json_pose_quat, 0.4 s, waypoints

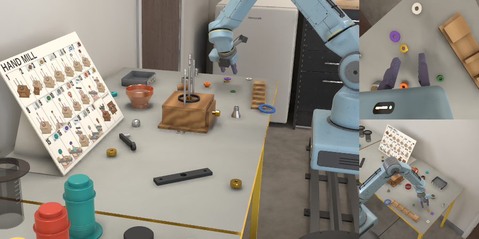R 487 -308 819, -21 -51 -84, -93 36 1, 41. Base. Camera 232 1560 1312, 23 -91 -35, -97 -25 2
{"arm": {"position": [0.487, -0.308, 0.819], "rotation": [0.240, 0.544, -0.788, 0.158], "gripper": 0.041}, "base": [0.000, 0.000, 0.000]}

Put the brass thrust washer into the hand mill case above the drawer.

{"arm": {"position": [0.490, -0.343, 0.807], "rotation": [0.249, 0.578, -0.755, 0.185]}}
